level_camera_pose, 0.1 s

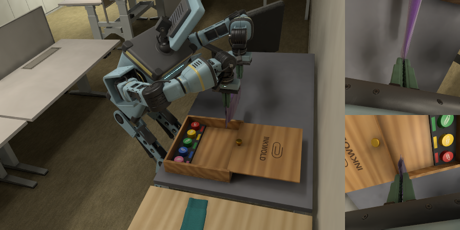R 135 798 1171, 0 100 1, -92 0 39, 4. L 233 799 1412, 1 100 1, -92 0 39, 3. Base. Camera 1017, -8 57 82, 99 13 0
R534699543500600501408500539004 L558700603501600501408500539003 B500500500

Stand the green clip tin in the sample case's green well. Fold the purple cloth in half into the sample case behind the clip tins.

R531700531500600500407500538006 L554700591501600501408500538006
